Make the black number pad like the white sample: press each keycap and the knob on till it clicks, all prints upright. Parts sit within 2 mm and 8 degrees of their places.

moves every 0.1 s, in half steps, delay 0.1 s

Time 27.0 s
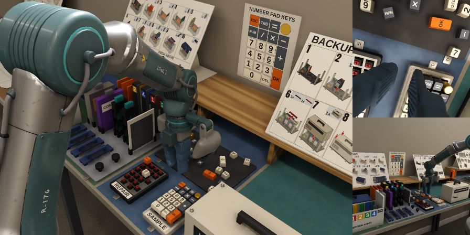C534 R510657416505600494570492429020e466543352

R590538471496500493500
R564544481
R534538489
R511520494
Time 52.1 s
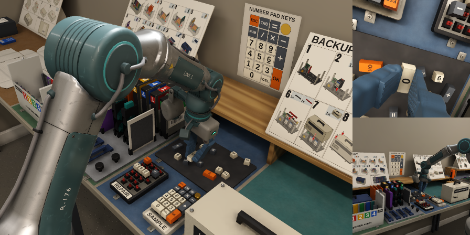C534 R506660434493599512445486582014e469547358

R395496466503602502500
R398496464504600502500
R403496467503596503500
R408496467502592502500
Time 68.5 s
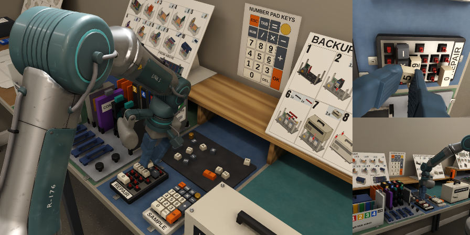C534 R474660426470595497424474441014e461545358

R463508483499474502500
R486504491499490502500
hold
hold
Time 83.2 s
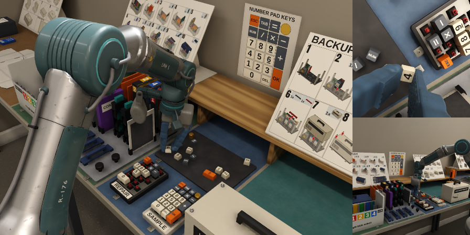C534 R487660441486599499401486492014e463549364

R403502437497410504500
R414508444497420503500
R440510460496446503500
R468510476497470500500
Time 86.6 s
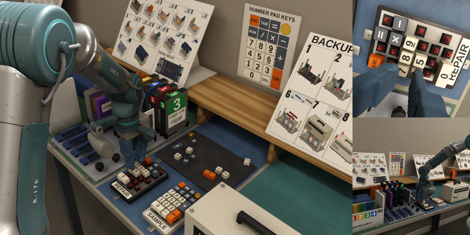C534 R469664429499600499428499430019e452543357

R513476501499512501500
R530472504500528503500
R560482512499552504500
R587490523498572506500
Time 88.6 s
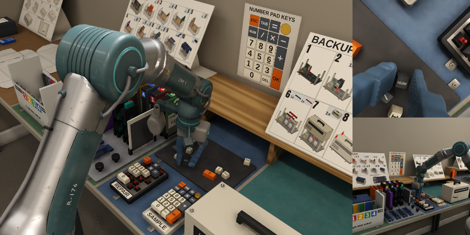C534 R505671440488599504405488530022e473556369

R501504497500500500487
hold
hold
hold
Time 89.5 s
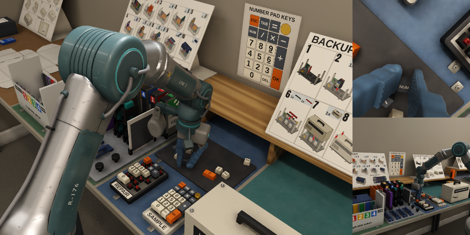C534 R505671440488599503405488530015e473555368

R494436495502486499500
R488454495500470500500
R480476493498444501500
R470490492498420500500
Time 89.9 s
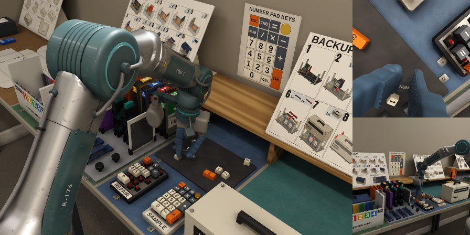C534 R504660440488599503402488515015e470552365

R465496489498406502500
R463498487498400502500
R464498487498398501500
R464498488497398501500
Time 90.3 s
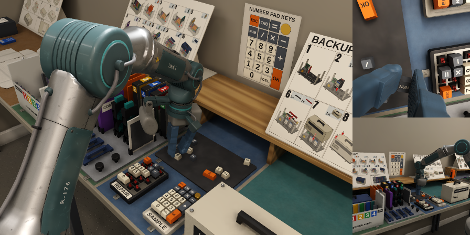C534 R496660438489599493414487451015e467552367

R465496487496398502500
R465498487497398503500
R465498487498398501500
R465498489498398501500
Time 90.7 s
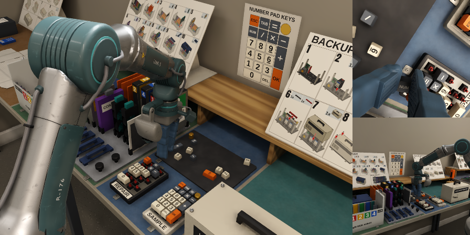C534 R489660436495599485469485406015e462551368

R465496492498398499500
R468496491498400498500
R469502492498404500500
R473508491498416499500
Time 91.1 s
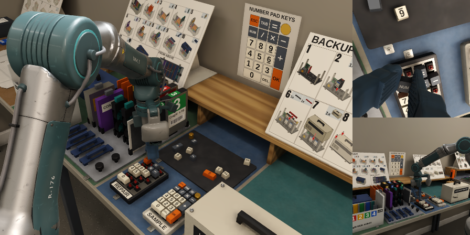C534 R483660434507599485538483409015e455548366

R480510494500442500500
R488508496500468500500
R495504496500486500500
hold
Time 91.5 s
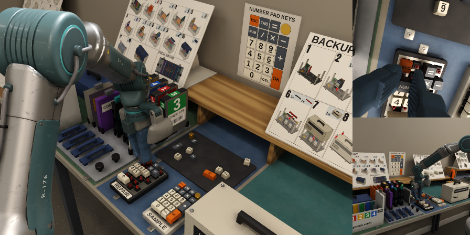C534 R479662434512598488568482429015e453547365

hold
hold
R501500499
R501504499500502500500
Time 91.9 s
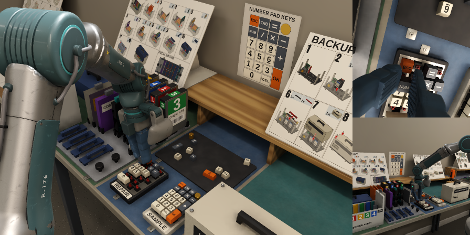C534 R479663434512598488569483430015e453547365

R500510497
R500514497
R500510497
R500504497500500500510
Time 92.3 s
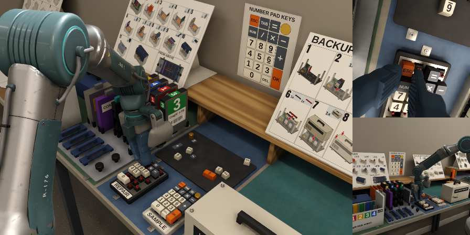C534 R479665434512598487568482429015e453548366

R500498497500500500503
hold
hold
hold
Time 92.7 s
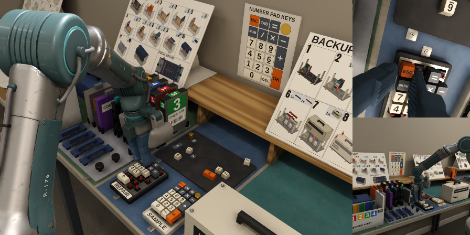C534 R479666434512598487568482429018e453548366

R499498499
hold
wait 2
R500484497510500507500
R499474499519500515500
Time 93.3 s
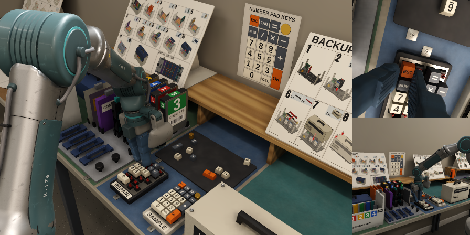C534 R479665434511599489569485429018e454548365

R492476506519500515500
R483492514513500513500
R486504511
R494508503
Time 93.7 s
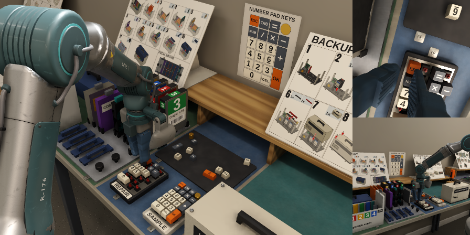C534 R477663436502600499570498428018e454545362

R500514497
R500522497
R500524497
hold
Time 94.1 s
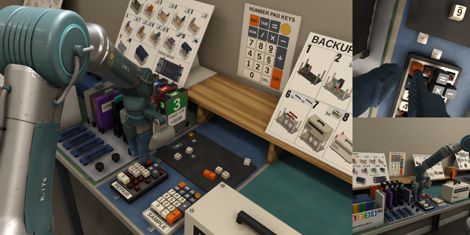C534 R477664436502600499570498428018e455546362

hold
R500504497
R504486496500502500503
R518476493499514499500
R539472488496532496500
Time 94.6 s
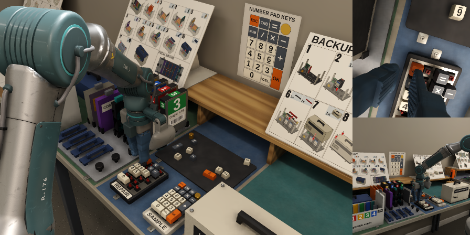C534 R477663436502600498569498427018e455545361

R577482481490558493500
R610492475485582493500
R629498470480598495500
R634498469478604495500
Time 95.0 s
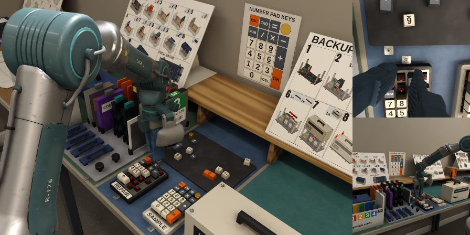C534 R495660433503599489529489405021e464550365

R633498469478604499500
R631500469478604504500
R621510470479598508500
R606522476482586509500
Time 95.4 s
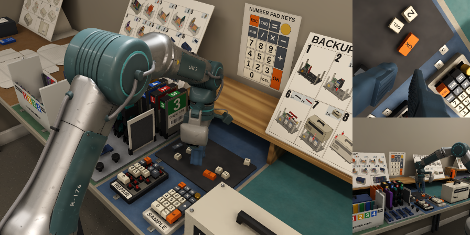C534 R522660427488596476458473413021e484563371

R572528484490560506500
R538528490495534504500
R511516495
R503506497
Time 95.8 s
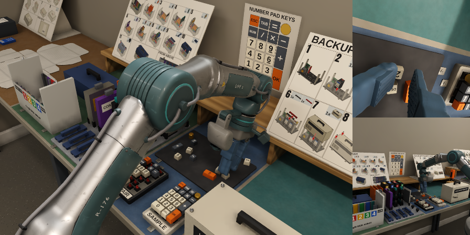C534 R535665424473593476431464437021e494573373

hold
hold
R500508500500500500500
R500518500
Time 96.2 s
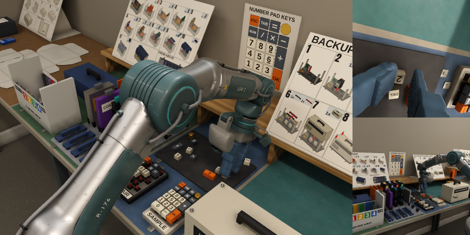C534 R535666424474593476431464437021e494573373

R500520500
R500514500
R500508500
R500502500500500500488
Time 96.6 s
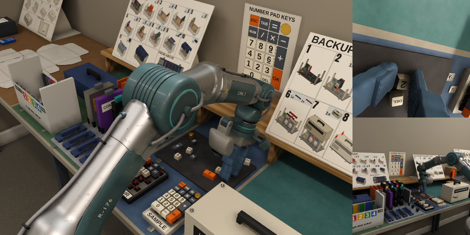C534 R536670425474593476431464437021e495575374

hold
hold
hold
hold
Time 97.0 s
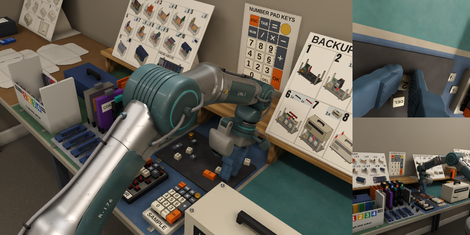C534 R536669425474593476431464437013e495575374

R500502497
R499496499500500500495
hold
hold
hold
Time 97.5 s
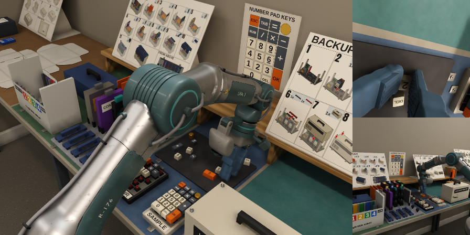C534 R535670425473593476431464437013e495575374

R500468497
R497442497500502500500
R481436497500510500500
R459454495499524501500
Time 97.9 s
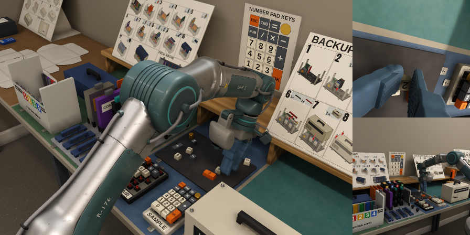C534 R534661425473593476429464439013e493571372

R426474494499546502500
R395488494500564503500
R374496493501576503500
R368496492501580503500
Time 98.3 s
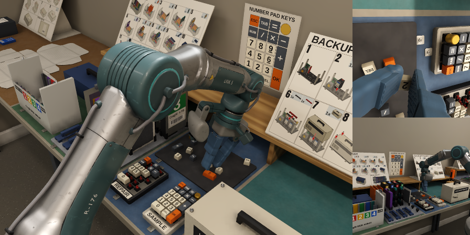C534 R515659424465593488411463472013e484558365

R368496492501582504500
R369494493501584504500
R372496492502584504500
R374496493503582504500
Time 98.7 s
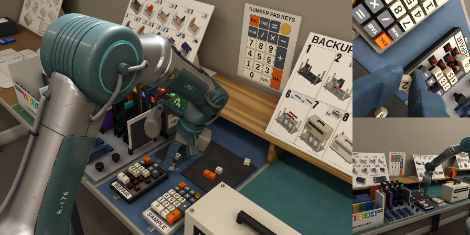C534 R488659423463592510411462526013e469544352

R381500493503576503500
R396506493503566503500
R427510493504546502500
R461510496501528502500
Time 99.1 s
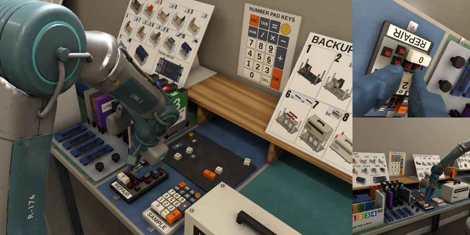C534 R467660421470591528433460562013e456537342

R485504498
R496500499
hold
hold
R500502500496500496500
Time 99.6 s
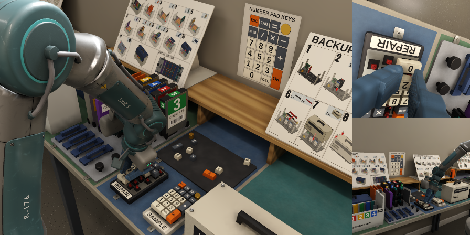C534 R466661421471591529436459565013e455537342

R500506500493500493500
R500508500493500493500
R501508499
R501506499
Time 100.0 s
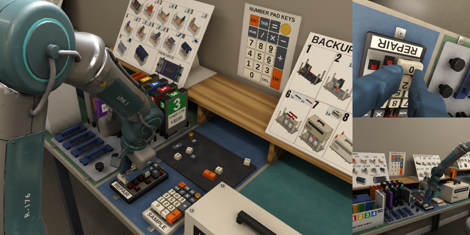C534 R466663422475594525435465567013e455537343

R500502497503500500510
R500498497501500499504
R500498497500500500500
hold
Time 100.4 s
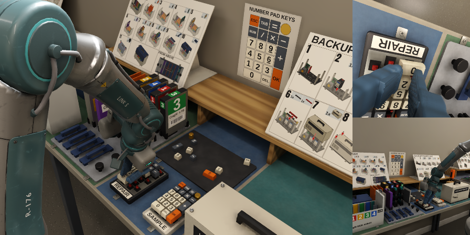C534 R466664422475594525435465567023e455537344

hold
hold
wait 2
R499494499487498487500
R500490497473498473500
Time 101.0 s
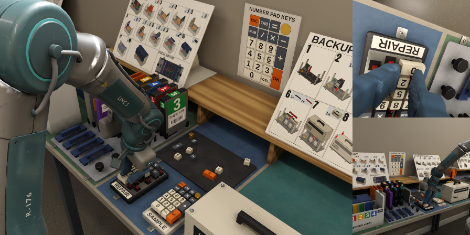C534 R466664422475594525435465567017e454537344

R506490491467500465500
R513496484470500467500
R513502487480500480500
R507506493492500492500
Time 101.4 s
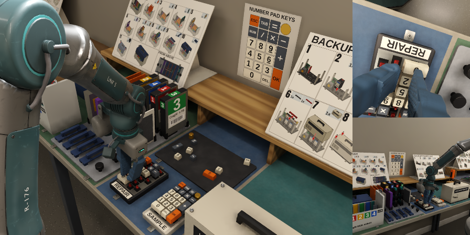C534 R468663420497600503430496571017e450538348

R501516496
R499522496
R499524496
hold
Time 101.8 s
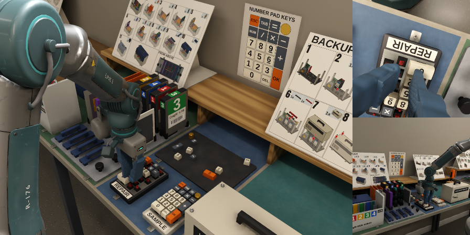C534 R468664420499600502430498571017e451539349

hold
R499502496
R501486496500500500504
R514474500
